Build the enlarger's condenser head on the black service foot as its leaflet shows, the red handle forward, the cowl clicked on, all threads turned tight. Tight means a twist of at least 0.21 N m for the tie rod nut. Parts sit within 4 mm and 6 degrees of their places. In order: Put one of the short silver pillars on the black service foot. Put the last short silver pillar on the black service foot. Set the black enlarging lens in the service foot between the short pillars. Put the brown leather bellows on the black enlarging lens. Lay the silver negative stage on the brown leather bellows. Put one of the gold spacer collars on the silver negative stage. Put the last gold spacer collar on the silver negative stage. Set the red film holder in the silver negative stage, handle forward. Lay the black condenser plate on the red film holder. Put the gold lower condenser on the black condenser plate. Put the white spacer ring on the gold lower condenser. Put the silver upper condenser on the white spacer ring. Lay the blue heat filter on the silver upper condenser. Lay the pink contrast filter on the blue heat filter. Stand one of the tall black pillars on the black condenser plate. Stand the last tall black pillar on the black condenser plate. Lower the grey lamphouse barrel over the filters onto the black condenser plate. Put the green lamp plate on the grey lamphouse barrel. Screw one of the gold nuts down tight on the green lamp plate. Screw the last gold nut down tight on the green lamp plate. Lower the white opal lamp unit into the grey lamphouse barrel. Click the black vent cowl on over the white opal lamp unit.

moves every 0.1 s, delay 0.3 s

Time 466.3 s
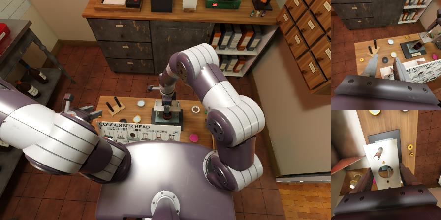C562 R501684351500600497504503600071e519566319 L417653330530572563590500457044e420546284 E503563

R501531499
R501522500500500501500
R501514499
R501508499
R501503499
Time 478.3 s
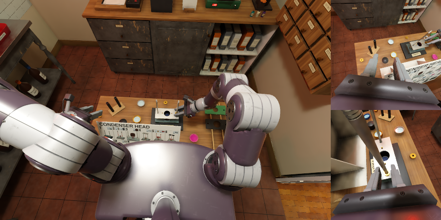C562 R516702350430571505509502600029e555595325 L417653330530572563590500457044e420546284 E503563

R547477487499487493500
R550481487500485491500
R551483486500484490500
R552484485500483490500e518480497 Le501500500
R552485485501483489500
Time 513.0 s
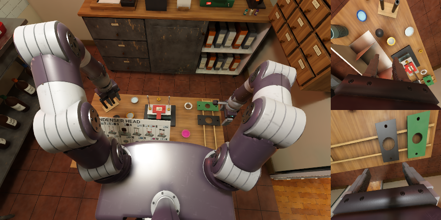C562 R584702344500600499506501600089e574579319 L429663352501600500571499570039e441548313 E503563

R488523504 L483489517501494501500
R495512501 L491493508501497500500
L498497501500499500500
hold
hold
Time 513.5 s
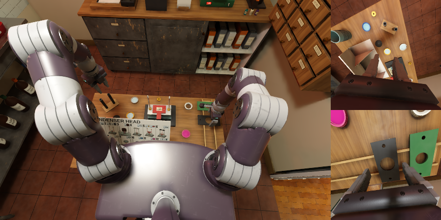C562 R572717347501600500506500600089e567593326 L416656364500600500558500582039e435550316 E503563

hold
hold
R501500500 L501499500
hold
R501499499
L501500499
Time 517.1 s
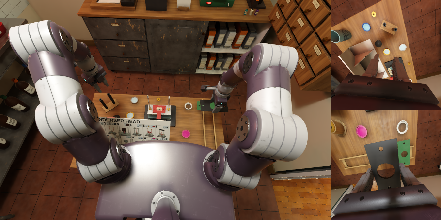C562 R562673350501600500504500600071e555556311 L416656365500600500557500582039e434551317 E503563

R452485505
R451488506
R451490506
R450491506
R450492505501499501500
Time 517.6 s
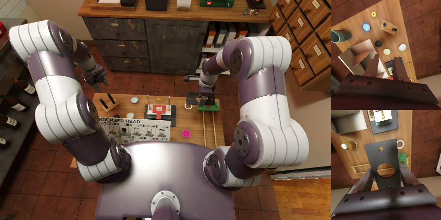C562 R541662353501600500504500600071e545551308 L416656365500600500557500582039e434551317 E503563

R450493505
R450494505
R451498506
R455503505
R467508504
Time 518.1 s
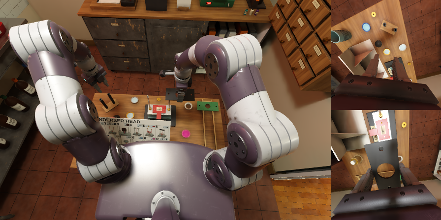C562 R512657356501600500503500600071e529553309 L416656365500600500557500582039e435551317 E503563

R480512502
R492508500
hold
hold
R500499499
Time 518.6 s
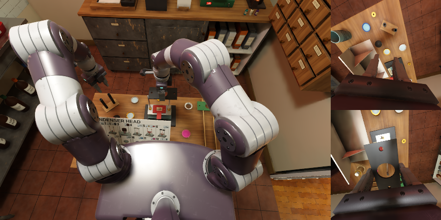C562 R494661358501600500503500600071e521559312 L416656365500600500557500582039e435551317 E503563

R499500499
R493503499500500501500
R487506499500500502500
R489507500500500502500
R494506500
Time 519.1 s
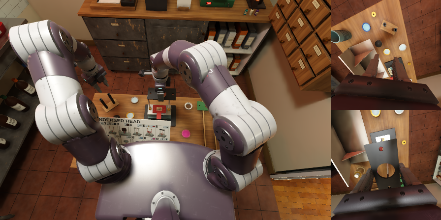C562 R492661359500600500503500600071e519560313 L416656365500600500557500582039e435551317 E503563

R499506499
R501506499
R501507498
R501507498
hold
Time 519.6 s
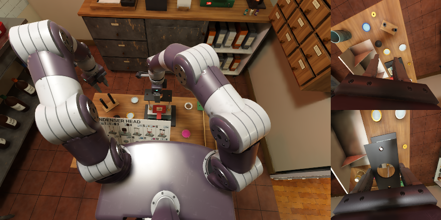C562 R488665359498600500503500600071e518563314 L416656365500600500557500582039e435551317 E503563

hold
hold
hold
hold
hold
hold
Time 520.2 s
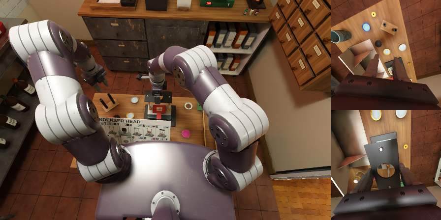C562 R488668359498600500503500600071e517564315 L416656365500600500557500582039e435551317 E503563

hold
R501510498499500500500
R501523498e497520507 Le500500501
R500531499499500501500
R500533499499500501500
R500534499499500500500
R500534498499500500500
R500533499
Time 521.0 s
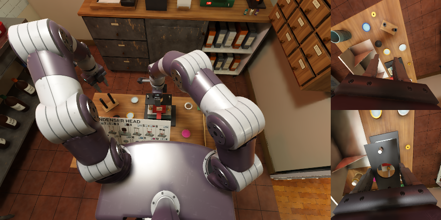C562 R488677358498600498503502600071e516571317 L416656365500600500557500582039e435550317 E503563

R500531499500500501500
R500525499
R500518499
R500511499
R500506499
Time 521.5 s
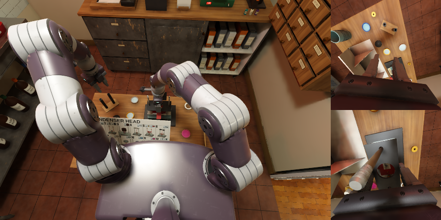C562 R488696358498600496503504600071e513585323 L416655365500600500557500582039e435550317 E503563

R500502499
hold
hold
R500500499500500501512
hold
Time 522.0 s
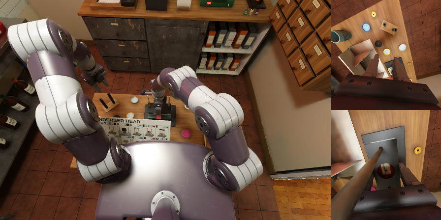C562 R488702358499600496503504600071e512590324 L416655365500600500557500582039e435550317 E503563

hold
hold
hold
hold
R501485499500499500500 L506511497500495500537
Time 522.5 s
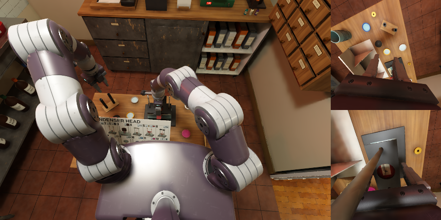C562 R488703358499600497503504600083e512590324 L416656365500600500557500582039e435550317 E503563

R501471499500497500500 L510524496500490500500
R501459499500494500500 L514535494500484500500
R502451499500493500500 L517541493501480500500
R505447499500492500500 L519544492501477501500
R510448500500492499500 L519545492500476501500
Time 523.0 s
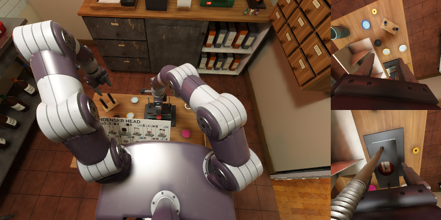C562 R488696358498600497501503600083e513585323 L418661364500600500551500586076e435552319 E503563

R518451503500491499500 L519546493501475500500
R526455505500491499500 L518545493501475500500
R535462507500491499500 L518545493501475500500
R542470509500491499500 L517546493501476500500
R547479509499491499500 L515545494501478500500
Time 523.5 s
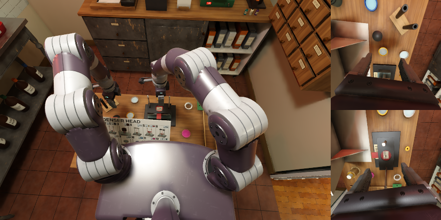C562 R494667360499600498484502599083e521562315 L428688361500600500505500600076e438570331 E503563

R550487510500491499500 L513543495501480500500
R552493511500490499500 L510535496501484500500
R552497511500490499500 L506525497501489500500
R553499511501491499500 L503513498
R553499511501492499500 L501503499500499500500
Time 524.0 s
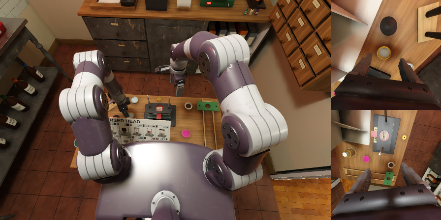C562 R514656365499600498469501595083e532555314 L436711358500600500467500594076e440587337 E503563

R553499511501492499500
R552500511501491499500
R551500511501492499500
R548499510501493499500
R540499507500495499500
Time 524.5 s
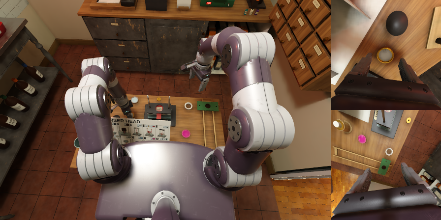C562 R542655372499600499453500588083e546556317 L437718357500600500458500591076e441593338 E503563

R529499505500496500500
R516499503
hold
hold
hold
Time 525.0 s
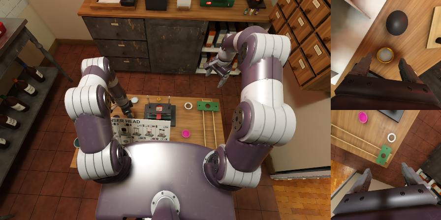C562 R564655378499600500443500582083e557559321 L437718357500600500458500591076e440593338 E503563

hold
hold
R500500499
hold
hold
hold
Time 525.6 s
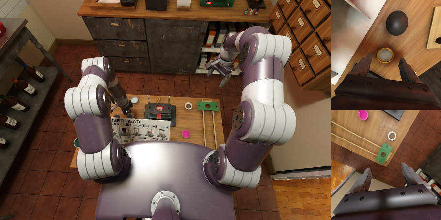C562 R566655378500600500443500582083e558559321 L437718357500600500458500591076e441593338 E503563

L501509499
L503520499
L502522499
L501519499501499500500
L500511499
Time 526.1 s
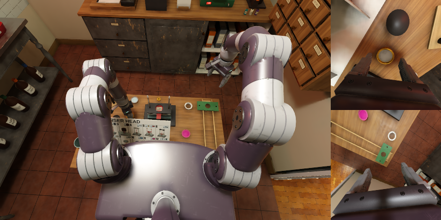C562 R566655378500600500443500582083e557559321 L437723357500600500458500591076e441598339 E503563

hold
hold
hold
R500499499 L500499499500500500460
L500499499500500500460
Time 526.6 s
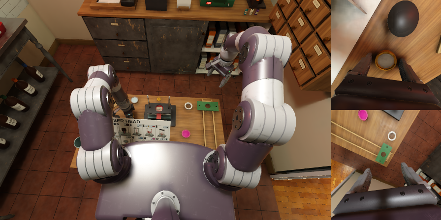C562 R566655378500600500443500582083e558559321 L438728357500600500457500590076e441603339 E503563

L500499500500500500460
L500499499500500500490
L500497499500500500490
L500486499500500500490
L501473499
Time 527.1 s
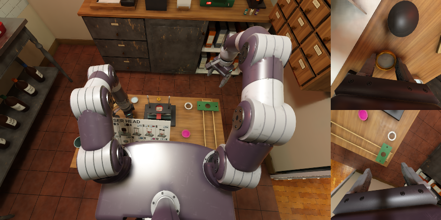C562 R565655378500600500443500582083e557559321 L438728357500600500457500590054e441603339 E503563

L501460499500499500500
L500451499
L500447499499499500500
L501446499499498500500
L503446499
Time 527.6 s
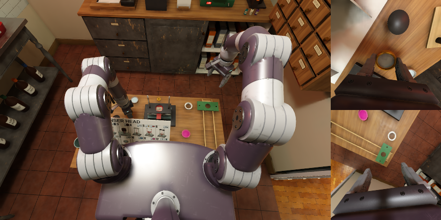C562 R565655378500600500443500582083e557559321 L438712357500600501456499590055e441587337 E503563

L506447499499498500500
L511447499499498500500
L516448500500498499500
L523452499499498499500
L529455499499498500500
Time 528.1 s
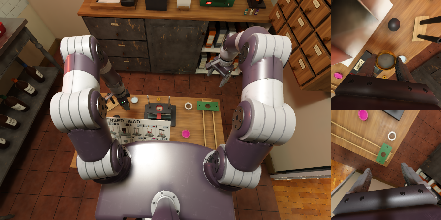C562 R566655378500600500443500582083e558559321 L440683357499600501453499588055e445562327 E503563

L536460500499498500500
L542466501499498499500
L546472501500498499500
L548478501500498499500
L547487501500498499500
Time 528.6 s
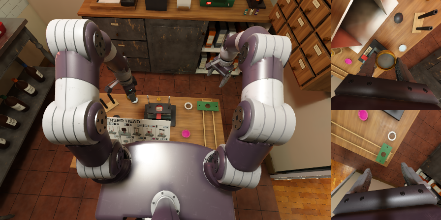C562 R565655378500600500443500582083e557559321 L455662358499600500450499587055e453549317 E503563

L542497500500498499500
R499499499 L534507500
L527514501500499499500
L520520501
L514525500500499499500
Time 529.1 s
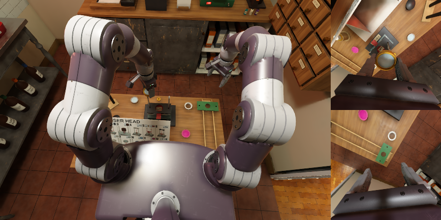C562 R565655378500600500443500582083e557559321 L480656359499600500447499585055e467546314 E503563

L510527499500498499500
L507528499
L504529500
L501531499501499500500
L500535499
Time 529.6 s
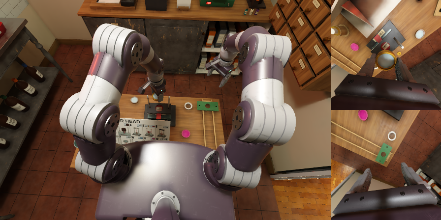C562 R565655378500600500443500582083e557559321 L488668359500600500445500583055e473554319 E503563

L500538499500499499500
L500534499500499499500
L499527499501499500500
L499514499501499500500
L499504499
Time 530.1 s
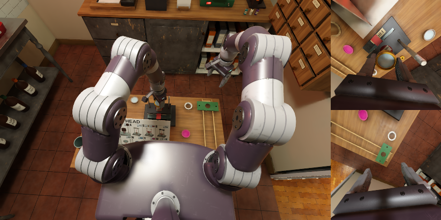C562 R565655378500600500443500582083e557559321 L489689359500600499443501582055e477570328 E503563

hold
hold
hold
hold
hold
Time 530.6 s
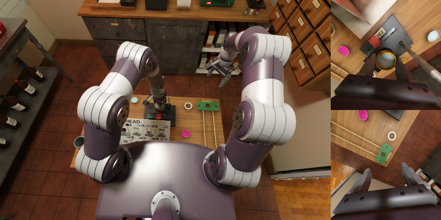C562 R565655378499600500443500582083e557559321 L489693359500600500443500582055e477573330 E503563

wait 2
L499504499
L499510499
L499510499
L499506499
L499505499
L500505499
L500505500
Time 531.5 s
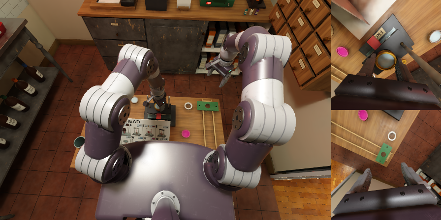C562 R565655378499600500443500582083e557559321 L488697359500600500443500582055e478576331 E503563

L500505500
L499503499
hold
hold
L499500499500500500512
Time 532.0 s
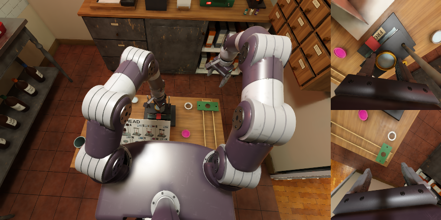C562 R565655378499600500443500582083e557559321 L488700359500600500443500582055e478579332 E503563

hold
hold
hold
hold
hold
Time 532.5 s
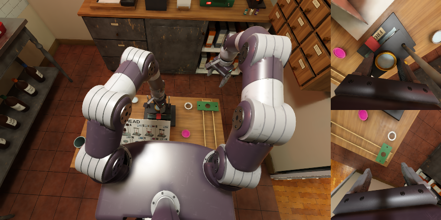C562 R565655378499600500443500582083e557559321 L488700359500600500443500582067e478579332 E503563

R494511499500500499493 L500487499
R488525498 L500473499
R482535498 L499462498
R479542498 L498454498
R478545498 L496451499
R477546498 L492451501
R478546498 L486453502
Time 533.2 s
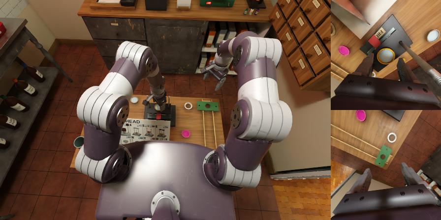C562 R561665378500600499443501582083e555564324 L488690359500600501443499582067e477570328 E503563

R478546498 L479456503
R478546498 L470463505
R479546498 L462470507
R482546499 L456478509
R484544499 L454486509
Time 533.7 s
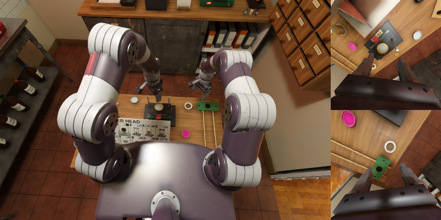C562 R548693377501600499443501582076e547585333 L481662361500600501443499582067e467550317 E503563

R489536498 L452493510
R494526498 L451498510
R497514499 L451500510
L451500510
L451501510
